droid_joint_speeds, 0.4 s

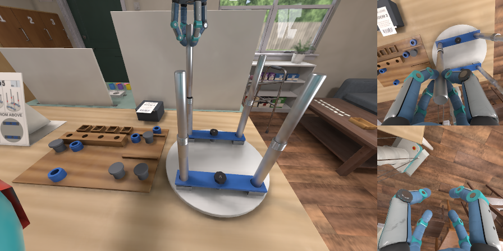R joints 60 107 -45 130 -67 90 -48, 297 -400 1186, 0 0 -100, 1 -100 0, 47, tips 0 -30 123, 29 0 123, 0 30 123, -30 0 123. L joints 83 59 -65 92 -84 97 19, 495 258 1155, 0 1 -100, 84 -54 0, 13, tips 0 12 122, 12 0 123, 0 -14 122, -15 0 122. Torso joints 562. Base. Head 32 36. Camera 150 46 1172, 69 43 -59, 53 -85 0

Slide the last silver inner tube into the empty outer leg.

[0.00, 0.00, 0.00, 0.00, 0.00, 0.00, 0.00, 0.63, 0.000, 0.000, 0.000, 0.000, 0.000, 0.000, 0.000, 0.000, 0.000, 0.000, 0.000, 0.000, -0.03, -0.01, -0.01, 0.01, -0.02, -0.03, 0.00, 1.00, 0.000, 0.000, 0.000, 0.000, 0.000, 0.000, 0.000, 0.000, 0.000, 0.000, 0.000, 0.000, 0.000, 0.000, 0.000, 0.000, 0.00, 0.00]
